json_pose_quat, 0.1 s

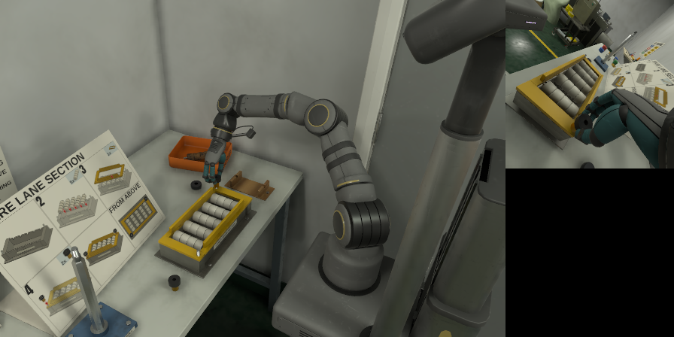R 513 -96 855, -1 0 -100, 2 100 0, 21, tips 13 20 104, 20 54 106, 5 54 105. Base. Camera -45 705 1582, 39 -72 -58, -87 -49 3
{"arm": {"position": [0.513, -0.096, 0.855], "rotation": [0.003, -0.010, -1.000, 0.001], "gripper": 0.021, "thumb": [0.013, 0.020, 0.104], "index": [0.020, 0.054, 0.106], "middle": [0.005, 0.054, 0.105]}, "base": [0.000, 0.000, 0.000]}

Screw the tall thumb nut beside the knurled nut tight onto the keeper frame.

{"arm": {"position": [0.513, -0.096, 0.856], "rotation": [0.001, -0.304, -0.953, -0.001], "gripper": 0.007, "thumb": [0.015, 0.036, 0.100], "index": [0.018, 0.044, 0.102], "middle": [0.005, 0.049, 0.103]}}
